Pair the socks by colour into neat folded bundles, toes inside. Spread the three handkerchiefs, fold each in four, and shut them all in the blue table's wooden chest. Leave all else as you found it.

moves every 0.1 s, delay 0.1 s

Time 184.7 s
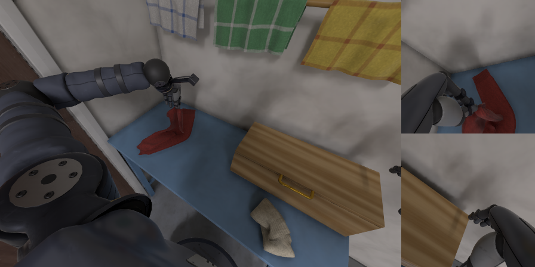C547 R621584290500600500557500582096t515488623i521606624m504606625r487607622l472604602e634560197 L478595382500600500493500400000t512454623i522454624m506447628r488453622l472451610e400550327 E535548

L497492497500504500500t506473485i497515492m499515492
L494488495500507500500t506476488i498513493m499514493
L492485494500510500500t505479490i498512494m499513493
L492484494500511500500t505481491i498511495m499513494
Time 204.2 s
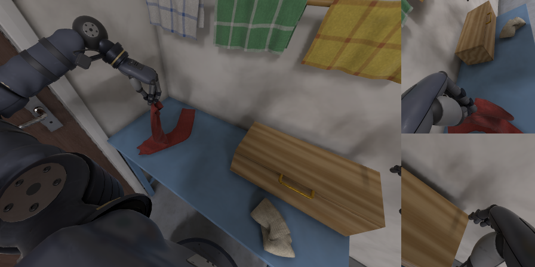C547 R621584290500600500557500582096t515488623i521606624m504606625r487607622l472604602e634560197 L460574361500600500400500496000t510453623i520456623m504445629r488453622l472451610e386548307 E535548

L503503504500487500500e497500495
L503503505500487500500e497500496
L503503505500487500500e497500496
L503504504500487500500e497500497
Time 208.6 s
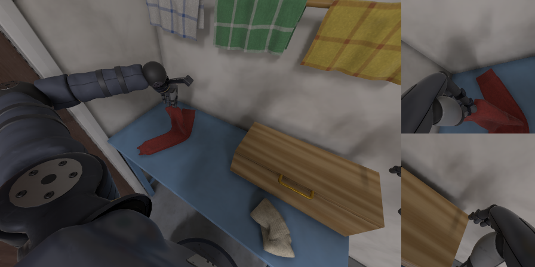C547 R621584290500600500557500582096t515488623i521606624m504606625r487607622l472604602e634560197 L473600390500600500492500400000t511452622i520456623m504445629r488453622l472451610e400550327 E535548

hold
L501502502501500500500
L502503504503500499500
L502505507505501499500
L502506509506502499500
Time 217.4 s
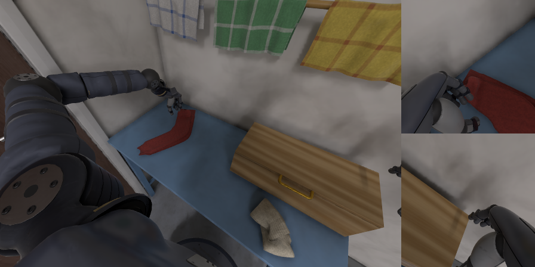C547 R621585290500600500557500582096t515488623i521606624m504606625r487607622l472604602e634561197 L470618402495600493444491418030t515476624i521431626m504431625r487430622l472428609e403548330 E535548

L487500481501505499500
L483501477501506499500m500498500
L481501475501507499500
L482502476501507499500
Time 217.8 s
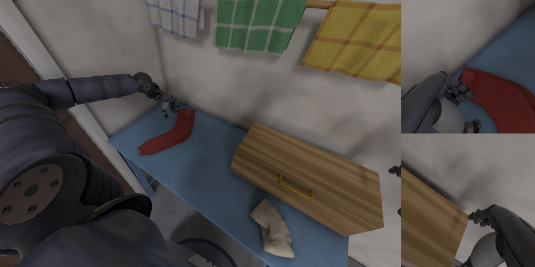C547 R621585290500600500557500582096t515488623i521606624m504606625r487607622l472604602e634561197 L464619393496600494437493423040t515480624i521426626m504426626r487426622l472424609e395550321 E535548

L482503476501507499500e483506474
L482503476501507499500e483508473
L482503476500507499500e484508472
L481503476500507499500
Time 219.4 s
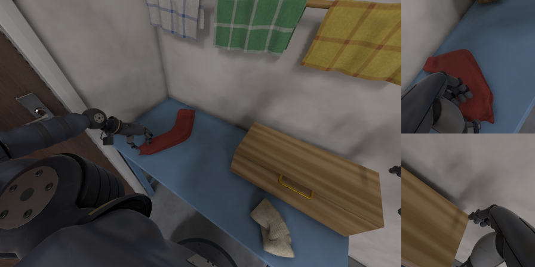C547 R621584290500600500557500582096t515488623i521606624m504606625r487607622l472604602e634560197 L436634359500600500414500449040t515481624i521426626m504425626r487425622l472424609e379558284 E535548

hold
hold
L500500500
L500502500
L501506501
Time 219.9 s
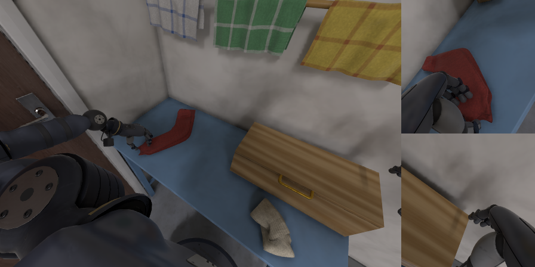C547 R621584290500600500557500582096t515488623i521606624m504606625r487607622l472604602e634560197 L436635359500600500414500449040t515481624i521426626m504425626r487425622l472424609e379558284 E535548

L502508502500500499500
L501508501
L500506501
hold
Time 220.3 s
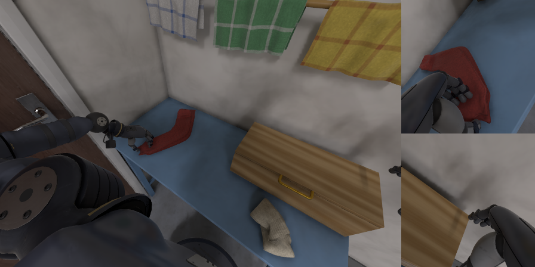C547 R621584290500600500557500582096t515488623i521606624m504606625r487607622l472604602e634560197 L436638360501600500414500449040t515481624i521426626m504425625r487425622l472424609e380559286 E535548

L501501500
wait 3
L500501500
hold
L500502500
Li501499500
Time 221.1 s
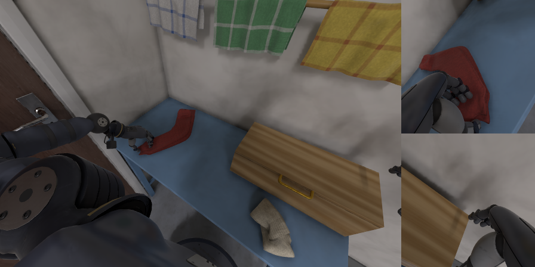C547 R621584290500600500557500582096t515488623i521606624m504606625r487607622l472604602e634560197 L437638360501600500414501449039t515481624i521426625m504426625r487425622l472424609e380559286 E535548

hold
Lm499499500
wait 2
Li500498500
Lt500495500i500505500m500504500r500506500l500504500
hold
Lt500495500m500504500r500506500l500505500
Lt500496500i500505500m500504500r500506500l500505500
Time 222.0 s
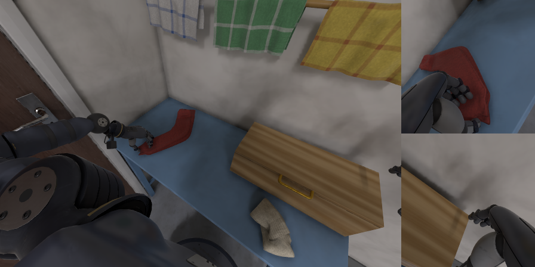C547 R621584290500600500557500582096t515488623i521606624m504606625r487607622l472604602e634560197 L437638360501600500414501449032t515477624i521430625m504429625r487431622l472427609e380559286 E535548

Lt500496500i500505500m500504501r500506500l500505500
Lt500496500i500505500m500504501r500506500l500505500
Lt500496500i500506500m500505500r500506500l500506500
Lt500496500i500506500m500505500r500506500l500506500
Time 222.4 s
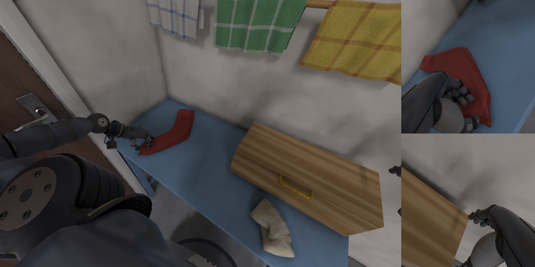C547 R621584290500600500557500582096t515488623i521606624m504606625r487607622l472604602e634560197 L437638360501600500414501449024t515473624i521434626m504433625r487437622l472432609e380559286 E535548

Lt500496500i500506500m500505500r500506500l500506500
Lt500496500i500506500m500505500r500506500l500506500
Lt500495500i500506500m500505500r500506500l500506500
Lt500495500i500507500m500505500r500506500l501506500
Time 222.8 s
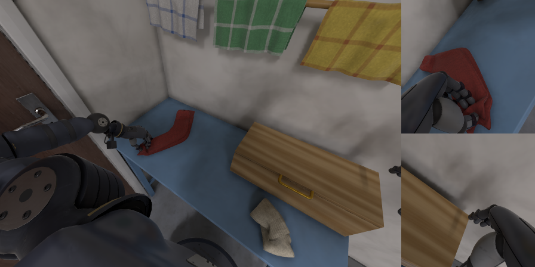C547 R621584290500600500557500582096t515488623i521606624m504606625r487607622l472604602e634560197 L437638360501600500414501449012t515467624i521441626m504440625r487445622l472441609e380559286 E535548

Lt500495500i500507499m500505500r500506499l501506500
Lt500495500i500507499m500505500r500505499l500506500
Lt500495500i500507499m500505500l500505500
Lt500494500m500505500
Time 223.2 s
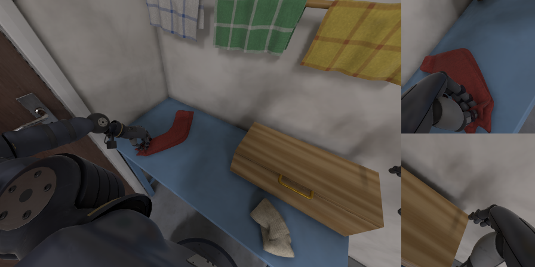C547 R621584290500600500557500582096t515488623i521606624m504606625r487607622l472604602e634560197 L437638360501600500414501449001t515463625i521448626m504446625r487452621l472449610e380559286 E535548

Lt500492499i500505498m500505500
Lt500496499i500503499m500505500
Lt501487496i499507498m500502499
Lt502478493i498511496m501504498
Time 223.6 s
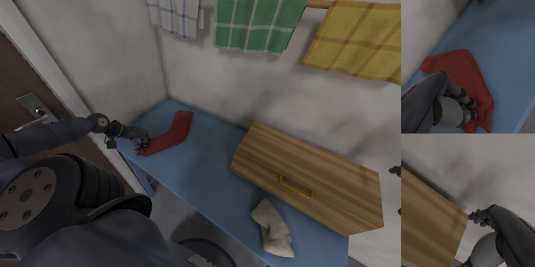C547 R621584290500600500557500582096t515488623i521606624m504606625r487607622l472604602e634560197 L437638360501600500414501449000t515464626i522450625m504451626r487453621l472451610e380559287 E535548

Lt503473489i498514494m501505496
Lm501505497
hold
Li493512495
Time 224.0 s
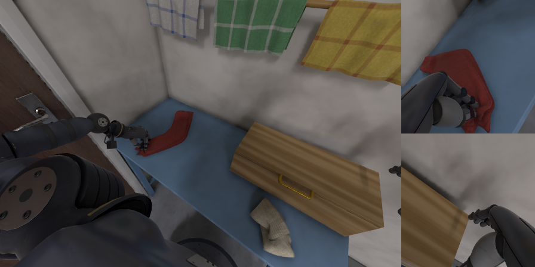C547 R621584290500600500557500582096t515488623i521606624m504606625r487607622l472604602e634560197 L437638360501600500414501449000t515459625i527452625m504450625r487453621l472451610e380559286 E535548

Li493511495
Lt503477491
Li497513494
hold
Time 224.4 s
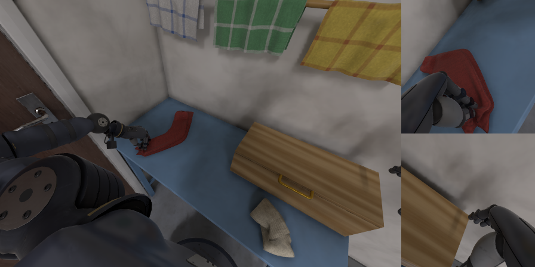C547 R621584290500600500557500582096t515488623i521606624m504606625r487607622l472604602e634560197 L437638360501600500414501449000t514459625i523450626m504449625r487453621l472451610e380559287 E535548

hold
Li502516494
hold
L500500500
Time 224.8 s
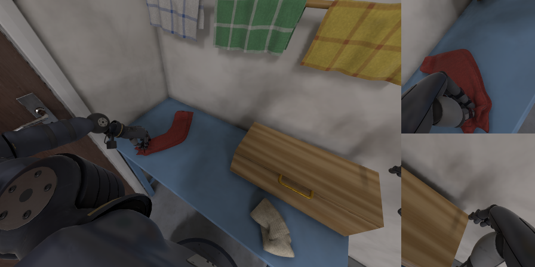C547 R621584290500600500557500582096t515488623i521606624m504606625r487607622l472604602e634560197 L437638360501600500414501449000t512459625i518449626m504449625r487453621l472451610e380559287 E535548

L501497500500500501500
L502493500499500502500
L503489501498499503500
L504487503498499503500
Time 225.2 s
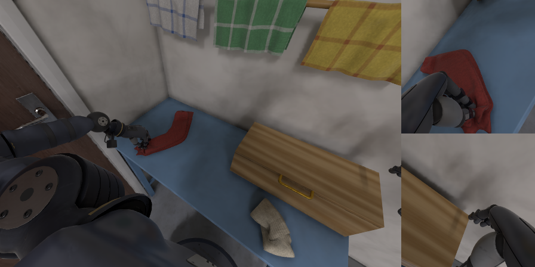C547 R621584290500600500557500582096t515488623i521606624m504606625r487607622l472604602e634560197 L437636360499600499414498449000t512459625i518449626m504449626r487453621l472451610e380557287 E535548

L506486504498499504500
L506487505498498505500
L507487505498497504500
L508486505497497504500
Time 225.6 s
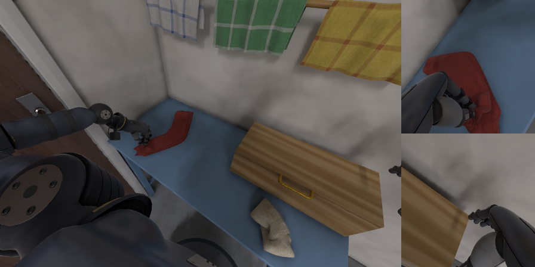C547 R621584290500600500557500582096t515488623i521606624m504606625r487607622l472604602e634560197 L439630362492600496416491446000t512459625i518449626m504449626r487453621l472451610e380554291 E535548

L509486506497496505500
L509487507497496505500
L510489507496496505500
L510491507496496505500
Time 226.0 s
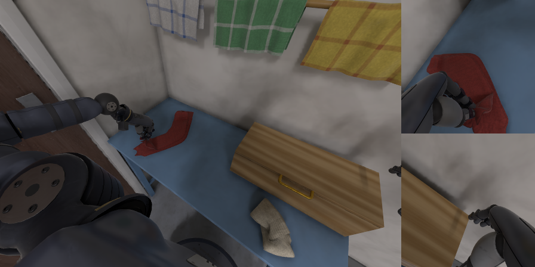C547 R621584290500600500557500582096t515488623i521606624m504606625r487607622l472604602e634560197 L443624364486599490420483442000t512459625i518449626m504449626r487453621l472451610e382552298 E535548

L510493508496496505500
L510495508496497506500
L511497509496497506500
L512499510495496506500
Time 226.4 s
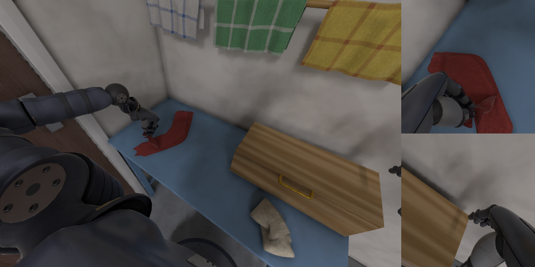C547 R621584290500600500557500582096t515488623i521606624m504606625r487607622l472604602e634560197 L447621368478596483425472440000t512459625i518449626m504449626r487453621l472451610e386551308 E535548

L513499511494496507500
L513499511494496507500
L513500511494496507500
L512500511494496507500
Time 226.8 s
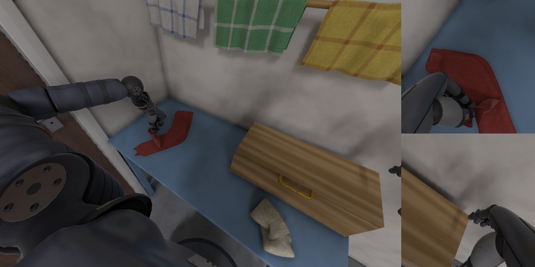C547 R621584290500600500557500582096t515488623i521606624m504606625r487607622l472604602e634560197 L453621372470591472433459438000t512459625i518449626m504449626r487453621l472451610e394550320 E535548

L512500511494496507500
L512501510494497507500
L512502510494498507500
L511504509494498506500
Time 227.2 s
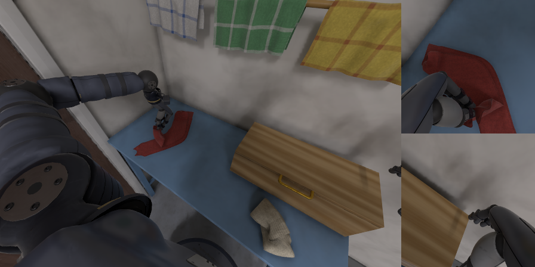C547 R621584290500600500557500582096t515488623i521606624m504606625r487607622l472604602e634560197 L458621376462585462441447439000t512459625i518449626m504448626r487453621l472451610e404549331 E535548

L510507508493498506500e524497521
L509510508493499507500e526498520
L509512508494499507500e526501519
L508514507494499506500e526503517
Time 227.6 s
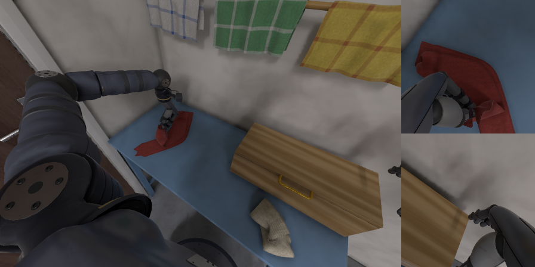C547 R621585290500600500557500582096t515488623i521606624m504606625r487607622l472604602e634561197 L462624380456576452448435444000t512459625i518449626m504448626r487453621l472451610e415549340 E535548

L507511506495499504500
L504508504497500503500
L502504501499500502500
hold
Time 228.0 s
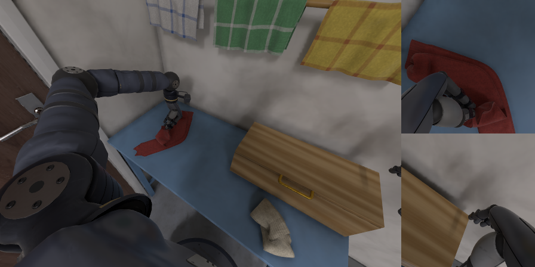C547 R621584290500600500557500582096t515488623i521606624m504606625r487607622l472604602e634560197 L464628382451570447453428449000t512459625i518449626m504448626r487453621l472451610e422550344 E535548

L500499500500500500500
hold
hold
hold
L501502500499500501500
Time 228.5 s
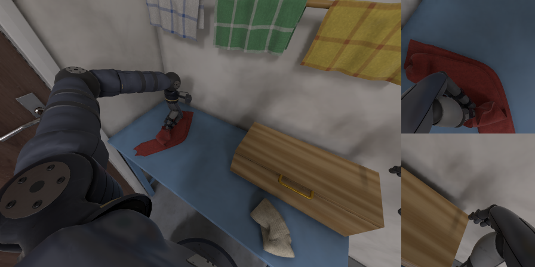C547 R621584290500600500557500582096t515488623i521606624m504606625r487607622l472604602e634560197 L464628382451569447453428449000t512459625i518449626m504448626r487453621l472451610e422550344 E535548

L502504500498501501500
L504506500498501502500
L504507500497501503500
L504507500497502503500
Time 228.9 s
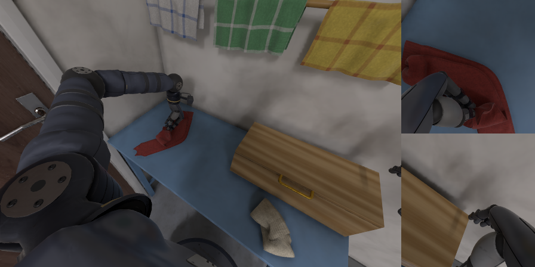C547 R621584290500600500557500582096t515488623i521606624m504606625r487607622l472604602e634560197 L466630382449566445455425452000t512459625i518449626m504448626r487453621l472451610e426551346 E535548

L504507500497502503500
L504506501497501503500
L502504501
L501502500
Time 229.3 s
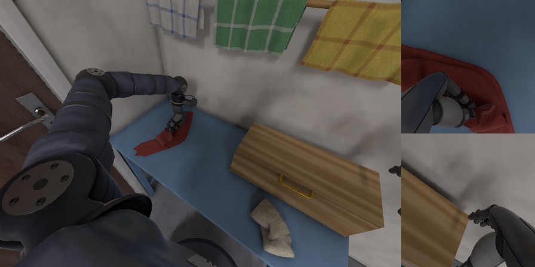C547 R621584290500600500557500582096t515488623i521606624m504606625r487607622l472604602e634560197 L467633382445562444457421456000t512459625i518449626m504448626r487453621l472451610e431552348 E535548

hold
hold
hold
L501499501499500500500t505477491i501515494
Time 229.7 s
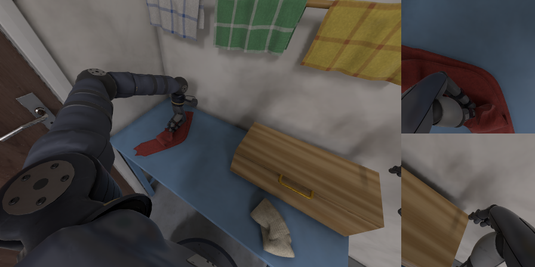C547 R621584290500600500557500582096t515488623i521606624m504606625r487607622l472604602e634560197 L467633382445562444457421456000t512459625i518449626m504448626r487453621l472451610e431553348 E535548

L501498501t504487495i502507497m500501498r499494501l499494501
L502497502t503505499i502491500m499488500r500487501l498483501
L502496503t503518499i502482500m500482499r499478501l499479500
L502496503t502521500i501480499m500483499r500484500l501481499
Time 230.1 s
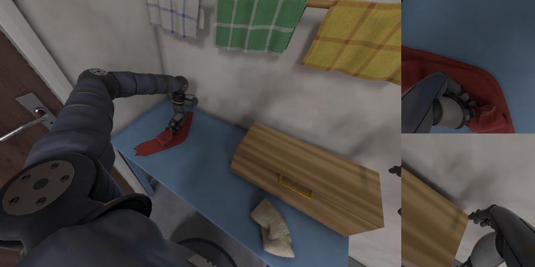C547 R621584290500600500557500582096t515488623i521606624m504606625r487607622l472604602e634560197 L468632383445561443457421456009t514464624i521441626m504438626r487440622l471436611e432552348 E535548

L503496503m500489499r501492499l502490499
L503497503t500506500i500494500r501494499l501495499
L503497503i500499500
L502497503r500496500
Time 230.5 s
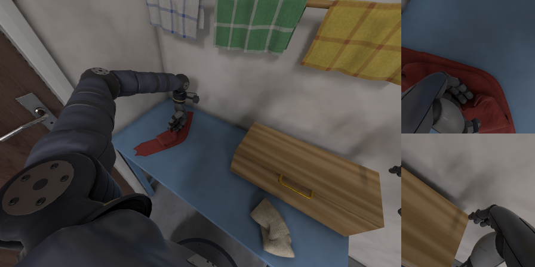C547 R621584290500600500557500582096t515488623i521606624m504606625r487607622l472604602e634560197 L469630384445561443457421456037t515479624i521427625m504427625r488429621l472425609e434552349 E535548

L501498502
L501499501
hold
hold
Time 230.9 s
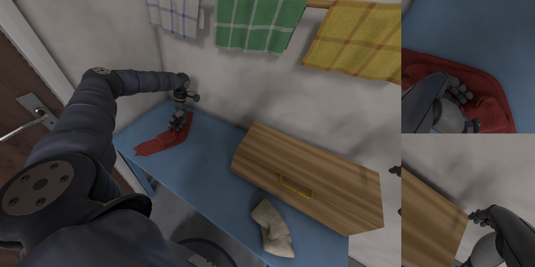C547 R621584290500600500557500582096t515488623i521606624m504606625r487607622l472604602e634560197 L469630385445561443457421456036t515479624i521428625m504427625r487427621l472425609e435552349 E535548

hold
L500494500502501499500
L499488499505502496500
L497484498508502493500
L495483497510503491500
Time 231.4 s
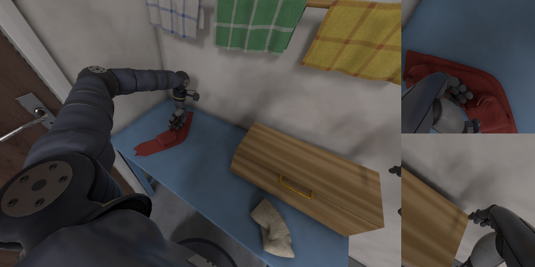C547 R621584290500600500557500582096t515488623i521606624m504606625r487607622l472604602e634560197 L469627385447566447453425453036t515479624i521428625m504427625r487427621l472425609e428550346 E535548

L493487495510503489500
L490493493509504489500
L485497489509504489500
L481497486510504488500
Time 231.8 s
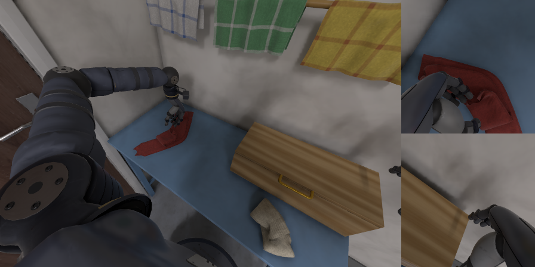C547 R621584290500600500557500582096t515488623i521606624m504606625r487607622l472604602e634560197 L466623383456581462439442446036t515479624i521428625m504427625r487427621l472425609e412549337 E535548

L478497483510505488500
L476497481509505488500
L476498480508504489500
L476499481507503490500
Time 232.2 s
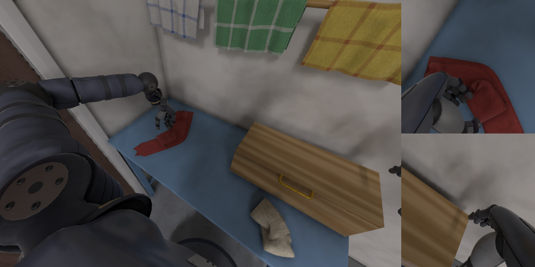C547 R621584290500600500557500582096t515488623i521606624m504606625r487607622l472604602e634560197 L457622376470593478427463443036t515479624i521428625m504427625r487427621l472425609e394550320 E535548

L478500483506503491500e475505459
L479501484506503491500
L480504484505503492500
L480507484505503492500
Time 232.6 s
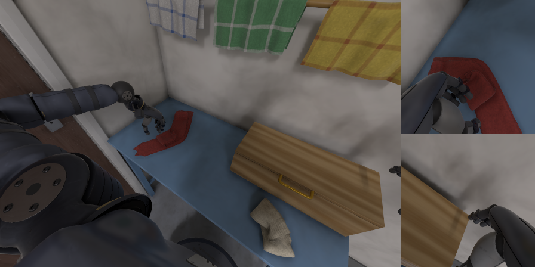C547 R621584290500600500557500582096t515488623i521606624m504606625r487607622l472604602e634560197 L447622369483598489420480444036t515479624i521428625m504427625r487427621l472425609e384551302 E535548

L480509484505503493500
L480512484504503493500e490506467
L480514484503503493500e493510470
L481514485503502494500
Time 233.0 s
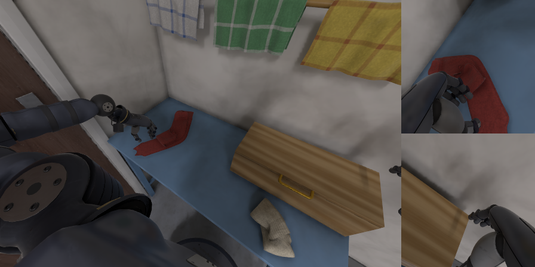C547 R621584290500600500557500582096t515488623i521606624m504606625r487607622l472604602e634560197 L439627362494600497416493447036t515479624i521428625m504427625r487427621l472425609e379554287 E535548

L484512488502502496500
L489509492502502497500
L495505496
hold
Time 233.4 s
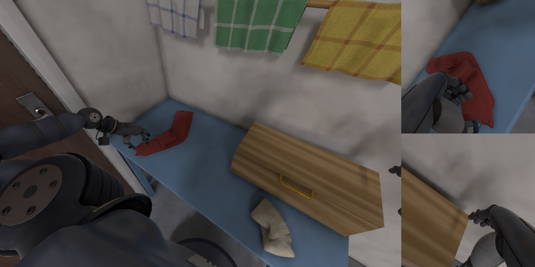C547 R621584290500600500557500582096t515488623i521606624m504606625r487607622l472604602e634560197 L434631357499600500414500449036t515479624i521428625m504427625r487427621l472425609e379556281 E535548

hold
L501502501
L501504502
L502507504
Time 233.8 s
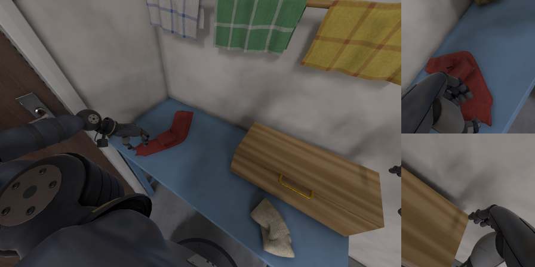C547 R621584290500600500557500582096t515488623i521606624m504606625r487607622l472604602e634560197 L433632357499600501414500449036t515479624i521428625m504427625r487427621l472425609e379557281 E535548

L503509505499499500500
L503509505
L503509505
L502507503
